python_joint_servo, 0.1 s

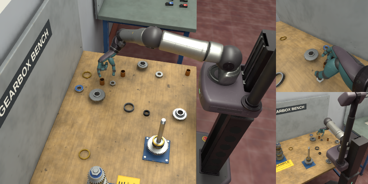R joints 4 84 -46 62 -75 -81 101, 644 -100 97, -19 54 -82, 95 32 -1, 41, tips 15 8 125, 15 85 126, 6 44 74, -10 40 66, -21 39 60. Torso joints 805. Base. Camera 389 967 1236, 4 -65 -76, -99 -14 6
arm.servo_j([0.071, 1.463, -0.798, 1.086, -1.305, -1.409, 1.767])
arm.gripper.move(0.041)
arm.move_thumb(0.015, 0.008, 0.125)
arm.move_index(0.015, 0.085, 0.126)
arm.move_middle(0.006, 0.044, 0.074)
arm.move_ring(-0.010, 0.040, 0.066)
arm.move_little(-0.021, 0.039, 0.060)
torso.move(0.805)
base.move(0.000, 0.000, 0.000)

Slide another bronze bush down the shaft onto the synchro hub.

arm.servo_j([0.186, 1.558, -0.797, 0.842, -1.301, -1.370, 1.887])
arm.move_little(-0.021, 0.040, 0.059)
